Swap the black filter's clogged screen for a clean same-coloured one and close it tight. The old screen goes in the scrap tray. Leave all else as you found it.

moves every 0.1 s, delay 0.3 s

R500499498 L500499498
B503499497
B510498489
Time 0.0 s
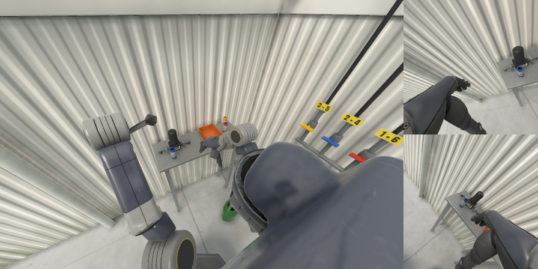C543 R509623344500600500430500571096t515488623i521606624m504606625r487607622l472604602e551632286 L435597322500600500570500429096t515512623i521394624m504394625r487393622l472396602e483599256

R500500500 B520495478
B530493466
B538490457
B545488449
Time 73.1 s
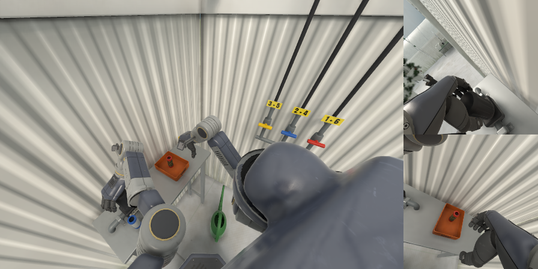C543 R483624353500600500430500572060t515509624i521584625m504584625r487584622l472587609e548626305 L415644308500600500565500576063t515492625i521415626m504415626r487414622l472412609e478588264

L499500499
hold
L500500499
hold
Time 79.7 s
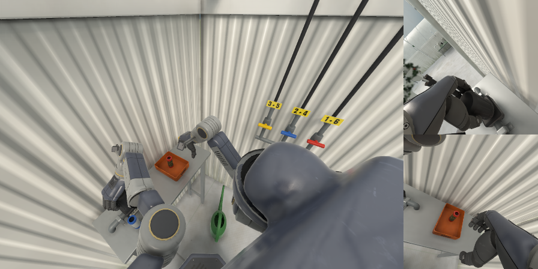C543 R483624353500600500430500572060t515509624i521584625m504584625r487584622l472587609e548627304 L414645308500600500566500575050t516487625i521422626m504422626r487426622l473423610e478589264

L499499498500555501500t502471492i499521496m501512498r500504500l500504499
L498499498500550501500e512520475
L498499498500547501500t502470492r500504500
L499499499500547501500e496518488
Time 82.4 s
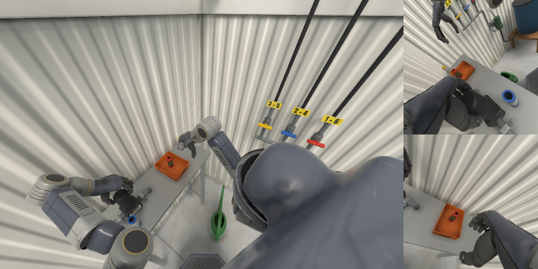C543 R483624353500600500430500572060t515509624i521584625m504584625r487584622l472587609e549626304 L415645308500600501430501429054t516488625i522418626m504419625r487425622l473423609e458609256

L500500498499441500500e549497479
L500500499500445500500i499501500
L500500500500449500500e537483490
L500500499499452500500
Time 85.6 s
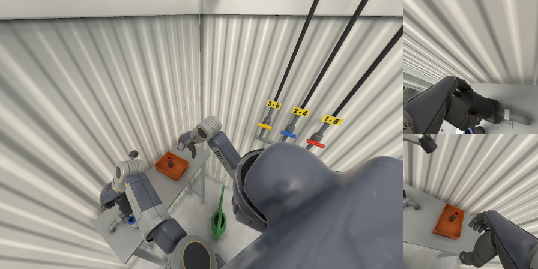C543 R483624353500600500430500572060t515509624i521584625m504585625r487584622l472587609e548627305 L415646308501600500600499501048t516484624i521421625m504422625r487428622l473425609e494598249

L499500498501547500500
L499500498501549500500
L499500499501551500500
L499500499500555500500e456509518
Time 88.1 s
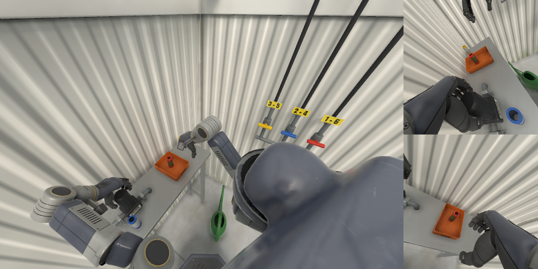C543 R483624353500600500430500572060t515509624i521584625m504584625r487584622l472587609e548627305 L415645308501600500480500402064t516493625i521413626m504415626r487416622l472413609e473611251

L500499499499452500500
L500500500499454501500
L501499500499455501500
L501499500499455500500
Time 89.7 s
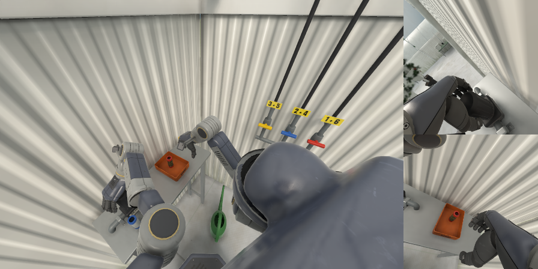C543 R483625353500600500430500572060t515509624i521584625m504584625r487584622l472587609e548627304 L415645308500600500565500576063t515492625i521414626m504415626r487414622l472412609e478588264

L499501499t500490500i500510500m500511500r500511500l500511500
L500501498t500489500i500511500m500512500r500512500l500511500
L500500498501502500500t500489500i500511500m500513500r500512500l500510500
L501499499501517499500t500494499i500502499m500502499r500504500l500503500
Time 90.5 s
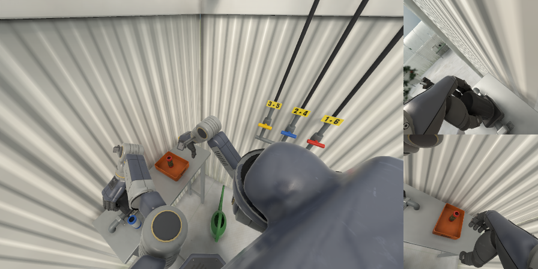C543 R483625353500600500430500572060t515509624i521584625m504584625r487584622l472587609e548627304 L414646308501600500573499569050t516487625i521422626m504423627r487428622l472425610e481590262

L499499497500552500500t502460486m501517496r500503500l500503500e517515476
L499499497500549501500i499526494m501518496e501528476
L499499498501547501500t501460486i499526494e489534478
L499499498501547500500
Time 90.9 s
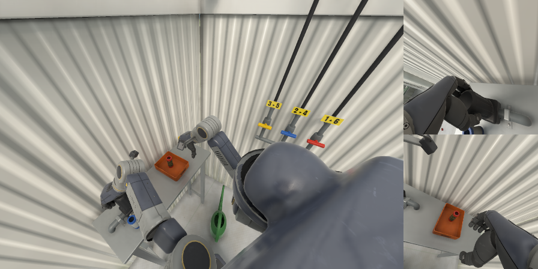C543 R483624353500600500430500572060t515509624i521584625m504584625r487584622l472587609e548626305 L415646308501600500600499502047t517483624i521421625m503421625r487427622l472425610e494598250

L499499498501548500500
L499499499501547500500
L499499499501541500500
L499499499501535500500
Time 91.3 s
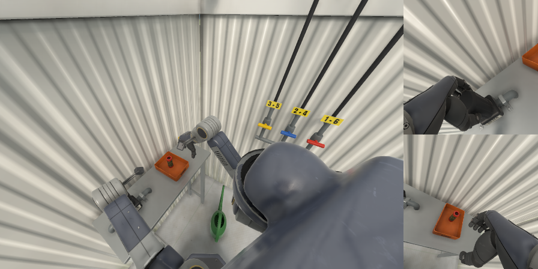C543 R483624353500600500430500572060t515509624i521584625m504584625r487584622l472587609e548626305 L415646308501600499577499436047t517483624i521421625m503422626r487430622l472427610e492609242

L499499499501530500500e477502512
L500499499501526499500t498459486m502516495
L500499499500525499500
L500499499500525499500t494459486
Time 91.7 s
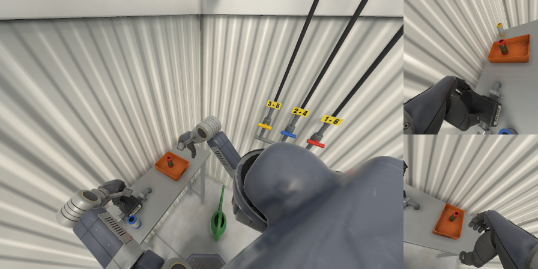C543 R483625353500600500430500572060t515509624i521584625m504584625r487584622l472587609e548627305 L415646308500600500526500403047t518483624i521421625m503422626r487430622l472427610e481615243

L501499499501525500500
L501499499501523500500
L500499499501514500500t490460486m502515496
Lt487460485e496495506
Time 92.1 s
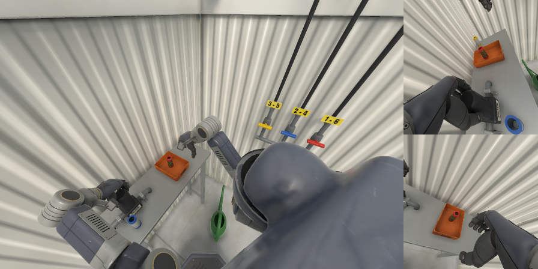C543 R483624353500600500430500572060t515509624i521584625m504584625r487584622l472587609e548626305 L414646308500600500489500401046t521483624i520421625m503423626r487430622l472427610e472615248

Lt484460485
hold
Lt491469491i501518497m502511497
L500498499t495492499i501505499m501503499
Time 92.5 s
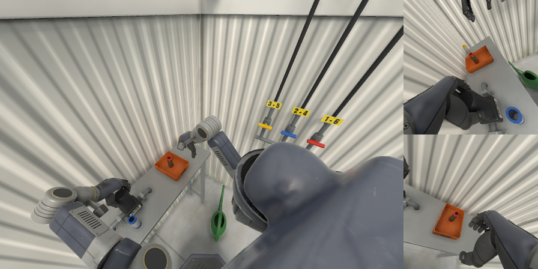C543 R483624353500600500430500572060t515509624i521584625m504584625r487584622l472587609e548626305 L415646308500600500470500405045t526482624i519422625m503424625r487430622l472427610e468614250

Lt500501500i500499500m500499500r500499500l500499500
Lt500502500i500498500m500498500r500497500l500497500
L500496498t499503500i500497500m500497500r500496500l500496500
L500487498500499499500t498504500i500495500m500496500r500494500l500494500
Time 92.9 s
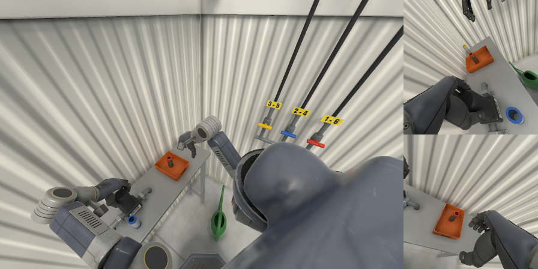C543 R483624353500600500430500572060t515509624i521584625m504584625r487584622l472587609e548627305 L415646308500600500470500405046t526483624i519421625m503423626r487430622l472427610e468614250

L500477498500497500500t493514500i501488500m501488500r500485500l500484499
L499467498500495500500t492519500i501481501m501482500r500478500l500479496
L499461494499492500500t492515500i501486500m501486500
L498463479499486500500t495507499i501496499r500489499e508491506
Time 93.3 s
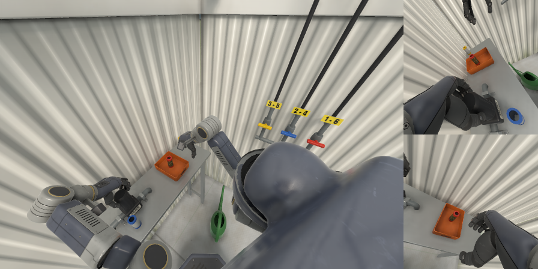C543 R483624353500600500430500572060t515509624i521584625m504585625r487584622l472587609e548627305 L415642308501600501470501405055t525487624i519417625m503419626r487425622l472422610e468613251

L497471462500481500500i501501499e513498498
L496482447500478499500t498499500e514507489
L495491440500477499500i500500499e512512485
L495495443500480500500e510511486
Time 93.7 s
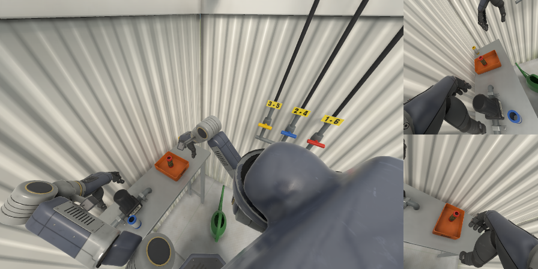C543 R483625353500600500430500572060t515509624i521584625m504585625r487584622l472587609e548626304 L414627302500600500486500401086t517504624i520403627m504404626r487404622l473405607e470609254

L496497452499483500500
L497498466499487500500
L498499477499492500500
L499499488499496500500
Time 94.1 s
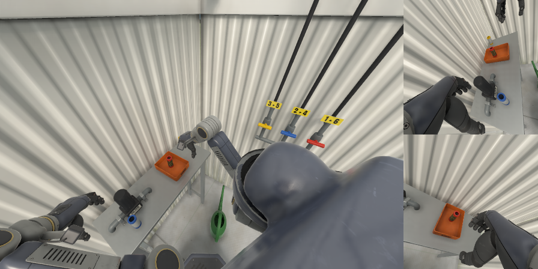C543 R483624353500600500430500572060t515509624i521584625m504584625r487584622l472587609e548627305 L412623279500600501518501402085t515503624i521403625m504403626r487403621l473405607e475613249

hold
L500500498
hold
hold
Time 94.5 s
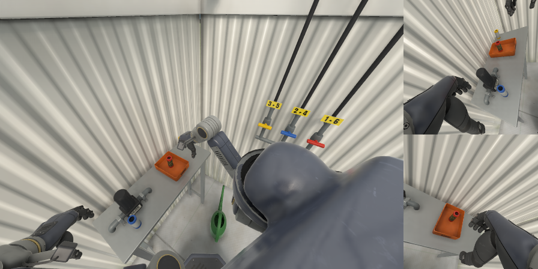C543 R483624353500600500430500572060t515509624i521584625m504584625r487584622l472587609e548626305 L412622271500600500528500404085t515503624i521403625m504403626r487403621l473405607e476615246

hold
L500499498
hold
hold
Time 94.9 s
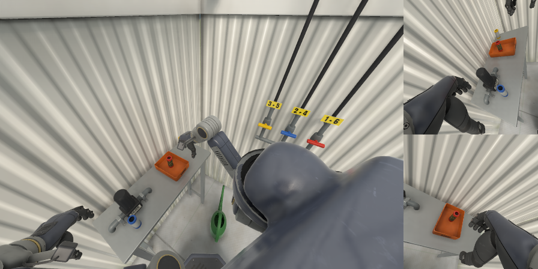C543 R483624353500600500430500572060t515509624i521584625m504584625r487584622l472587609e548626305 L412622271500600500528500404085t515503624i521403625m504403626r487403621l473405607e476615246

hold
hold
hold
hold
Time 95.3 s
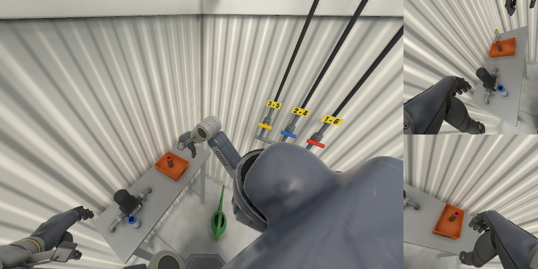C543 R483624353500600500430500572060t515509624i521584625m504584625r487584622l472587609e548626305 L412622271500600500528500404085t515503624i521403625m504403626r487403621l473405607e476615246

done
